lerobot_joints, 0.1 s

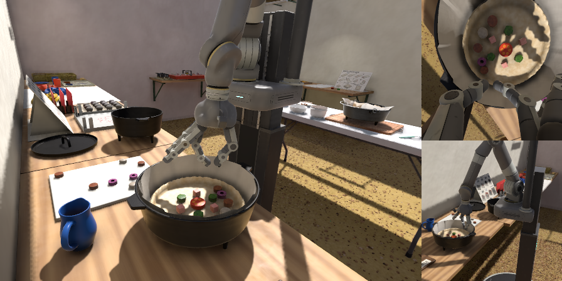R joints -51 24 -23 138 16 23 42, 369 172 150, 2 -2 -100, 78 -62 3, 8, tips 0 -18 176, 30 124 157, 0 13 178, -30 122 160. Torso joints 836. Base. Camera 810 601 439, -66 -66 -35, -72 70 5
{"j1.pos": -51.3, "j2.pos": 24.0, "j3.pos": -22.5, "j4.pos": 138.4, "j5.pos": 16.3, "j6.pos": 23.3, "j7.pos": 42.2, "grip.pos": 5, "thumb_x.pos": 0.0, "thumb_y.pos": -18.1, "thumb_z.pos": 175.8, "index_x.pos": 30.3, "index_y.pos": 124.4, "index_z.pos": 157.3, "middle_x.pos": 0.0, "middle_y.pos": 12.8, "middle_z.pos": 178.0, "ring_x.pos": -30.3, "ring_y.pos": 121.5, "ring_z.pos": 159.8, "t1.pos": 836.4, "forward.pos": 0.0, "left.pos": 0.0, "turn_left.pos": 0.0}

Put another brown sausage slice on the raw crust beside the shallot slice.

{"j1.pos": -51.3, "j2.pos": 24.0, "j3.pos": -22.5, "j4.pos": 138.4, "j5.pos": 16.3, "j6.pos": 23.3, "j7.pos": 42.2, "grip.pos": 0, "thumb_x.pos": 0.0, "thumb_y.pos": -13.1, "thumb_z.pos": 175.8, "index_x.pos": 30.3, "index_y.pos": 124.7, "index_z.pos": 157.1, "middle_x.pos": 0.0, "middle_y.pos": 7.8, "middle_z.pos": 177.9, "ring_x.pos": -30.3, "ring_y.pos": 124.2, "ring_z.pos": 157.2, "t1.pos": 836.4, "forward.pos": 0.0, "left.pos": 0.0, "turn_left.pos": 0.0}
